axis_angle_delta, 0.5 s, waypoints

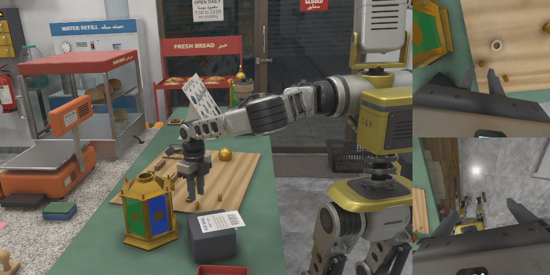R 388 -217 416, 0 0 -100, 0 -100 0, 110. L 59 566 66, 0 0 -100, 66 -75 0, 30. Base. Camera -899 686 603, 93 -16 -34, -18 -98 -5

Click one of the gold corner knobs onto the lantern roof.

right position: 0.0 0.0 0.0
left position: 0.1 0.0 -3.6; rotation: 0.89 -0.25 -0.37 0.1
base: 0.0 0.0 0.0
